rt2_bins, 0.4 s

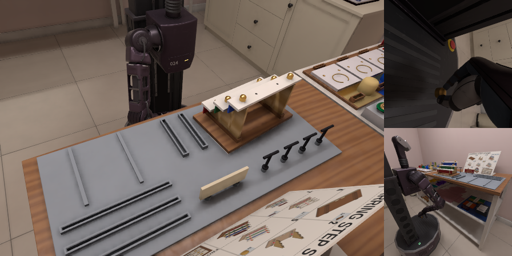R 90 78 301, 24 34 -91, -82 57 0, 5, tips 13 27 105, 13 52 106, 5 37 56, -8 34 50, -18 34 45. Base. Camera 982 -501 1399, -57 40 -72, 51 86 8

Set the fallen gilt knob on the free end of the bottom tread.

0 154 122 155 129 129 127 255 128 128 128 128 128 128 128 128 128 128 128 128 128 128 128 128 128 128
